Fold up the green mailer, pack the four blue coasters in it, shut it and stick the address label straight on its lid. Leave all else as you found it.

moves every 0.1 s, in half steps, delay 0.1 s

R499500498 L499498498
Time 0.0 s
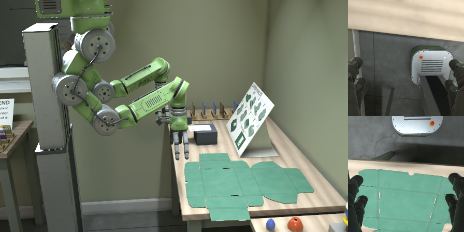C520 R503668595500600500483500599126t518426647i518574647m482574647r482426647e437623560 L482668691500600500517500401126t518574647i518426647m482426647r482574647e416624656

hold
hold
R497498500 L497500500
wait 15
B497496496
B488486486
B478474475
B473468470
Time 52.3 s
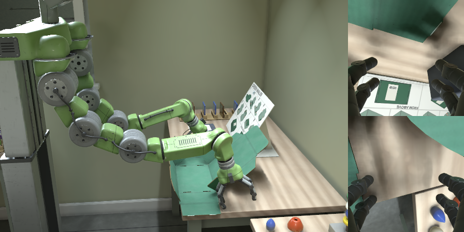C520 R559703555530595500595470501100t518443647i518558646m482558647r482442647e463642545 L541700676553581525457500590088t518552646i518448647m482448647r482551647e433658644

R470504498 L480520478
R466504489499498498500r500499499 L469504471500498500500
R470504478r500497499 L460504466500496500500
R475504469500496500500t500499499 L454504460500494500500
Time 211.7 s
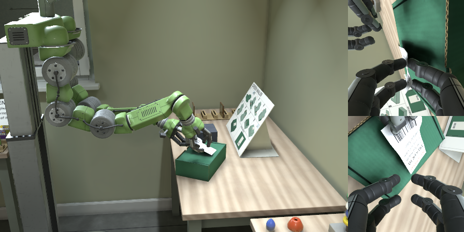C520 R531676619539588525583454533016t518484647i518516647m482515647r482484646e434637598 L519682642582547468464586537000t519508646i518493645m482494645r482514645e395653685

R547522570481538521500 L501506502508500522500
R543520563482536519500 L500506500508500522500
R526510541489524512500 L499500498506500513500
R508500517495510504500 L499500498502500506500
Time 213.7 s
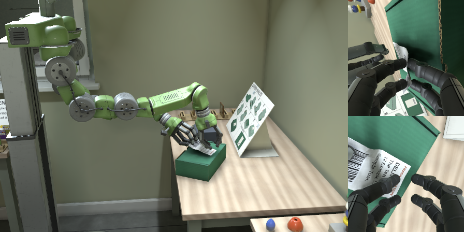C520 R541681633529596504595471513016t518484647i518516647m482515647r482484646e449627610 L520682643576555465460581542000t519508646i518493645m482495645r482513645e398651685

L502508499506500513500
hold
hold
hold
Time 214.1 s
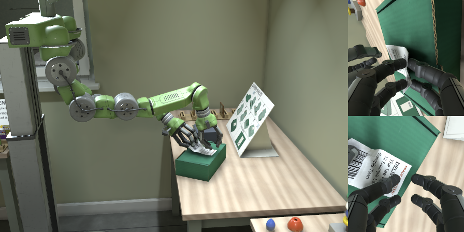C520 R542681633529596504595471513016t518484647i518516647m482515647r482484646e449627609 L520685643571562467454577545000t519508646i518493645m482495645r482513645e400650684

hold
R499512506
R500528510
R499534511
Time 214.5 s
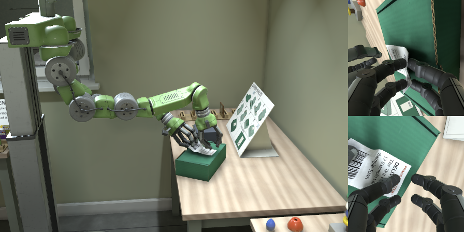C520 R542682633529596504595471513016t518484647i518516647m482515647r482484646e449628610 L520684643571562467454577545000t519508646i518493645m482495645r482513645e400650684

R499528508
R498526504
R497522503r500500501
R496518501
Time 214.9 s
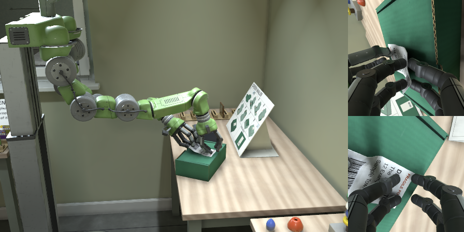C520 R542687635529596504595471513015t518485646i518516647m482515647r482485645e449629611 L520684643571562467454577545000t519508646i518494645m482495645r482513645e401650684

Rt500498501 Lt500497499
Rr500497502
Rt500496502r500496503
R499516498r500495503 Lt500498499i500502499
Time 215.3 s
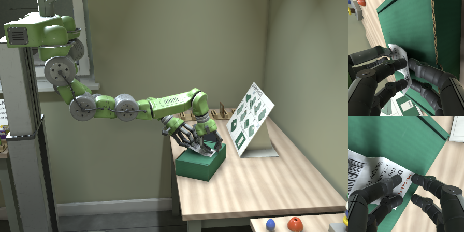C520 R542688635529596504595471513014t518487646i518516647m482515647r482487645e450629611 L520684643571562467454577545000t519508646i518493645m482495645r482513645e401650684

Rt501495502 Lt500499500i500501500
Rr500494503 Lt500501500i500499500m500499500r500501500
Rt501494502r500493503 Lt500502500m500498500r500502500
Lt500502500i500498500m500497500r500503500
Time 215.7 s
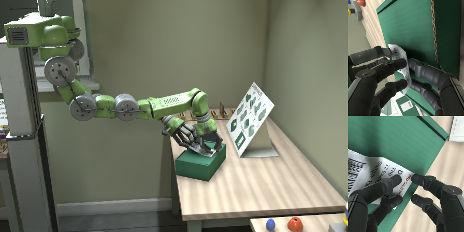C520 R542688635529596504595471513014t518486646i518516647m482515647r482486646e450629611 L520684643571562467454577545000t519509646i518493645m482495645r482513645e401650684

Rr500493503 Lt500503500i500497500m500497500r500503500
Rt501494503r500493503 Lt500504500i500495500m500496500r500505500
Rt501493503r500492503 Lt500504499r500505500
Lt500504499
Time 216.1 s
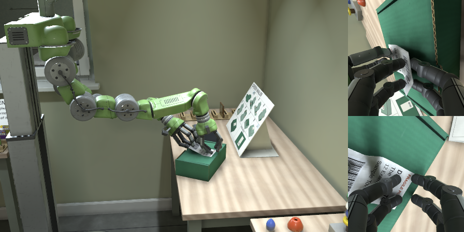C520 R542687635529596504595470513015t518485646i518516647m482515647r482486646e450629611 L520684642571562467454577544007t519513647i518490645m482491645r482517645e401650684

Lr500503500
L497500503
Rt501493502r500492502 L491498505
L485498507t500499500i500501500m500500501r500500501
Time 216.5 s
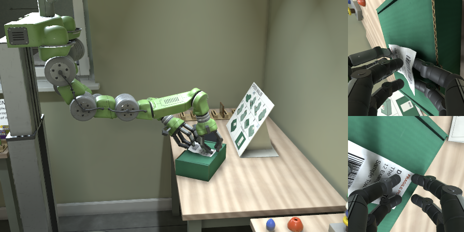C520 R542687635529596504595470513016t518485646i518516647m482515647r482485647e450628611 L520684643571562467454577544012t519516646i518488645m482490645r482520645e400650684

L480498511t500498499i500503499m500501500r500497500
L478498510t500497499
L476496512i500502500m500502500
Rt499496502 L479496512t500502501i500494502m500493502r500498500
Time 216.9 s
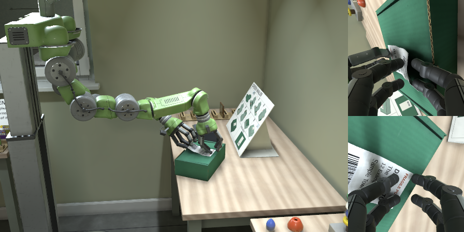C520 R542687635529596505595471513018t520482647i518516647m482515647r482482647e450628611 L517684643571561466455577544009t519515645i518490645m482490645r482518647e398650685

Rt499498501i500498499m500499499r500498501 L486496511
Rt499503499i500495498m500495498r500505499
Rt499503499i500495498 L497498503
Rr500504499 Lm500499500
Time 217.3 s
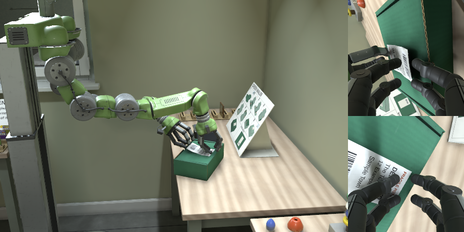C520 R542688635529596504595471513012t519486645i518513646m482513646r482486645e450629611 L514684645571562466454577544016t519516646i518484647m482484647r482516647e395651686

hold
hold
Ri500501500m500501500r500498501
Ri500501501m500502501r500497502 L500498497
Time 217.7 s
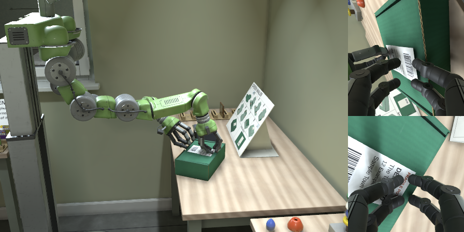C520 R542688635529596504595471513006t518490644i518511645m482511645r482490644e450629611 L514684645571562467454577545016t519516646i518484647m482484647r482516647e395651686

Rt500495503i500502501
Rm500502501r500496502
hold
Ri500502500m500502500
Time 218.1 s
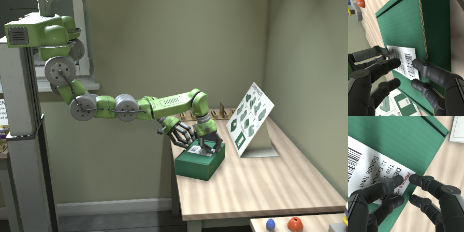C520 R542688635529596504595470513008t518489644i518513646m482513646r482489644e450629611 L514684645571562467454577545016t519516646i518484647m482484647r482516647e396651685

L489496506
Ri500502501r500496502 L474488516
R496500501 L476480537498500504500t500506500i500494500m500494500r500506500
R492482506m500501501 L498472564496504514500t500511500i500488500m500489500r500512500
R479470512497500505500 L520466585495510522500t500515500i500484500m500484500r500516500
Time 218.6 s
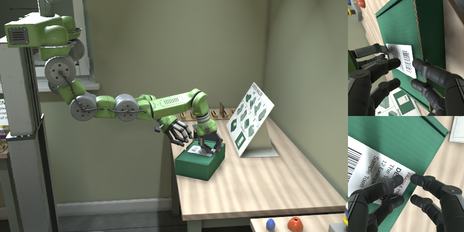C520 R542688635529596504595471513012t518487645i518515646m482514646r482488646e449629611 L511681650570563466453576544022t519519646i518482647m482481647r482518647e393650688

R464470513494500515500t500498501i500501500m500501501r500497501 L527464591495512525500
R453486515493500526500m500501500 L525464591495512525500
R450502517495500535500t500499500 L525464591495510525500
R459516513495500532500 L525464591495510525500t500501500
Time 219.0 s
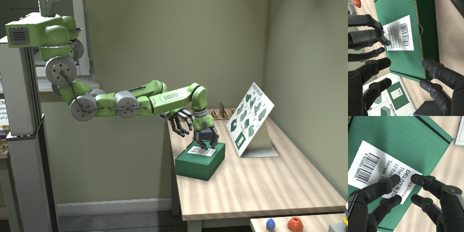C520 R534684638517599501598483514016t518484647i518516647m482516647r482484647e451623614 L516674668555572458444569545048t519532646i518468647m482468647r482532647e407642693

R477526506497500518500 L526464589493510526500
R490528500 L519472572495510519500
R494526499 L507484538498506510500
R496518498501500502500
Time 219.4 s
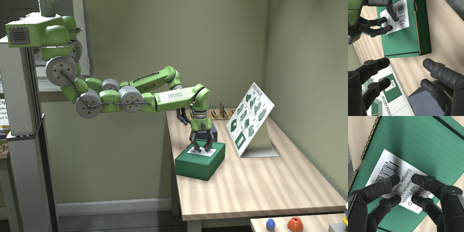C520 R530688639505600499599495514016t518484646i518516647m482516646r482484647e453621615 L520669683542577452437563546049t519533646i518467647m482467647r482533647e419634699

hold
hold
Rt500499501
R497506500
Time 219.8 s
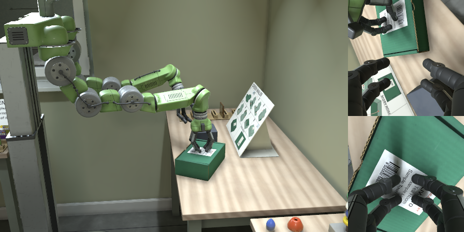C520 R530689639505600499599495515016t518485646i518516646m482516646r482485646e454621615 L520668684541577451437562546049t519533646i518467647m482467647r482533647e420633700

R497490500t500499501
R491476502t500498501r500498501
R479470506500500500500
R468478511t500499500
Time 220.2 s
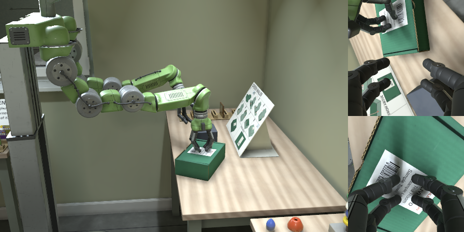C520 R530686640504600499599496514017t518484647i518516646m482516646r482484647e452620615 L521669684540578451437562546049t519533646i518467647m482467647r482533647e420633700

R463496515500500503500t500501500r500501500
R469512512498500504500t500501500
R482526507
R493530501
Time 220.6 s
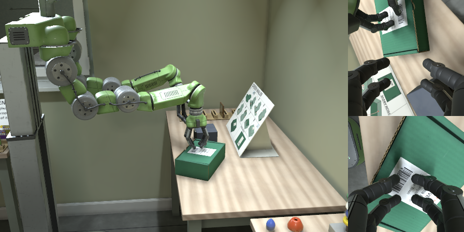C520 R523686643503600498599498515016t518484647i518516646m482516646r482484647e449622616 L520668684541577451437562546049t519533646i518467647m482467647r482533647e420633700

R499526498
R497518500r500499500
R496518498
hold
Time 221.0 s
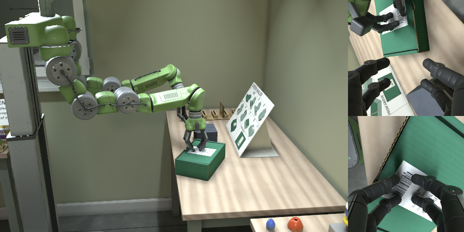C520 R523689643503600498599497515016t518484647i518516646m482516646r482485646e449622616 L520668684541577451437562546049t519533646i518467647m482467647r482533647e420633700

hold
R495498497500500500500
R493464495501500494500e482508494 Le501498502
R489436483504496486500t500493500i500507501m500507501r500493501
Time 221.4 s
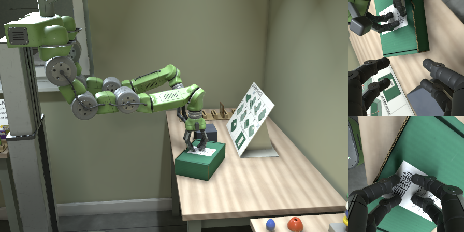C520 R523689643502600499599498515016t518485647i518516646m482516646r482484646e449622616 L520668684541577451437562546049t519533646i518467647m482467647r482533647e420633700

R481424464509488480500t500488500i500512500m500512500r500488500
R471434441515482475500t500484500i500516500m500516500r500484500
R471442426519476469500
R469450417520470468500
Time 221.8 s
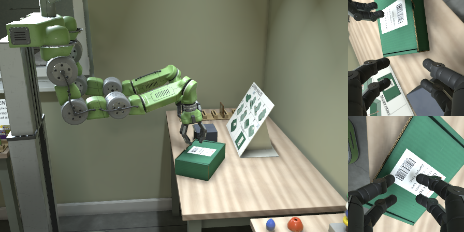C520 R520675635518598508595481523042t518471647i518528647m482528647r482472647e433629606 L520668684540577451437562546049t519533646i518467647m482467647r482533647e420633700

R470452416520470468500
R470452416522470467500
R470452416521470465500
R474462433516476472500
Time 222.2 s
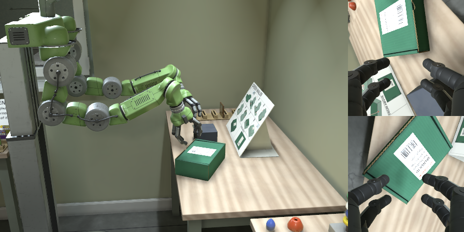C520 R514664619537589528581455537050t518467647i518533647m482533647r482467647e417636595 L520668684540577451437562546049t519533646i518467647m482467647r482533647e420632700

R487478464
hold
hold
R498502501500500500500
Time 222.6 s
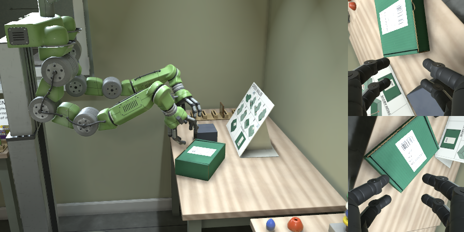C520 R512660612543583536573445540050t518467647i518533647m482533647r482467647e414637593 L520668684541577451437562546049t519533646i518467647m482467647r482533647e420632700

hold
hold
R497498500
hold
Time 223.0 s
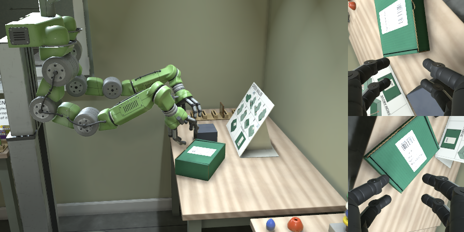C520 R512661612543583536573445540050t518467647i518533647m482533647r482467647e414637593 L520668684540577451437562546049t519533646i518467647m482467647r482533647e420633700

L497500500
hold
hold
L497496500
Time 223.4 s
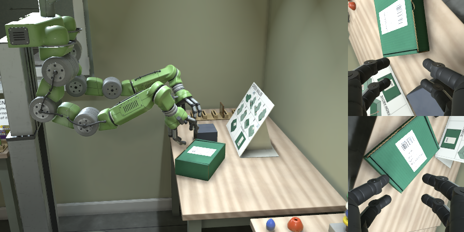C520 R512661612542583536574445540050t518467647i518533647m482533647r482467647e414637593 L520669684540577451437562546049t519533646i518467647m482467647r482533647e420633700

hold
hold
hold
hold
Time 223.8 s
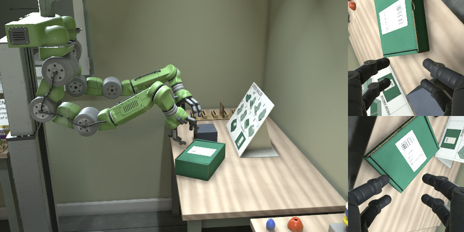C520 R512661612542583536574445540050t518467647i518533647m482533647r482467647e414637593 L520668684541577451437562546049t519533646i518467647m482467647r482533647e420633700

hold
hold
hold
hold
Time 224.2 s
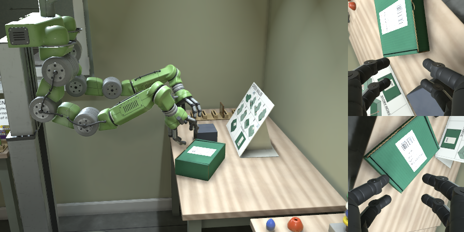C520 R512661612542583536574445540050t518467647i518533647m482533647r482467647e414637593 L520668684541577451437562546049t519533646i518467647m482467647r482533647e420633700

hold
hold
hold
hold
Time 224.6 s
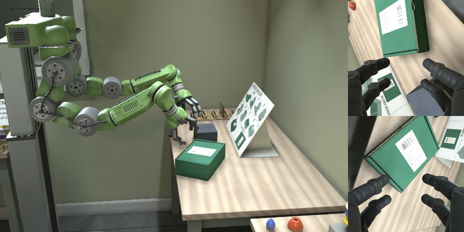C520 R512661612542583536574445540050t518467647i518533647m482533647r482467647e414637593 L520668684541577451437562546049t519533646i518467647m482467647r482533647e420633700

done
